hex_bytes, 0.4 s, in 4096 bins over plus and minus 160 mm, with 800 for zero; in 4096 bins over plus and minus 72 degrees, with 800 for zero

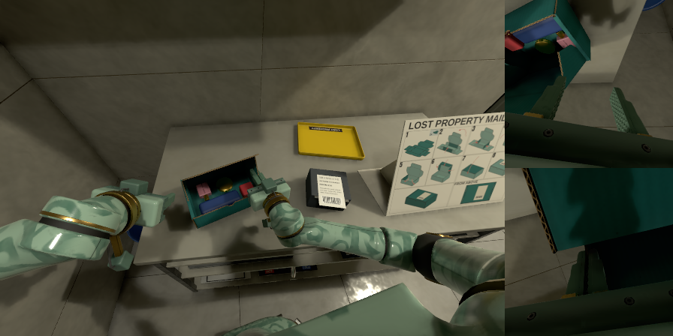R 8 481 382, -40 14 91, -92 -3 -40, 2. L -221 383 239, -3 73 69, -98 -16 12, 60. Base. Head -17 50. Camera 585, 0 77 64, 100 0 0

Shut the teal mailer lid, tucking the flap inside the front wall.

800800800800800800FFB5B98C27799B1954A7D73B800800800800800
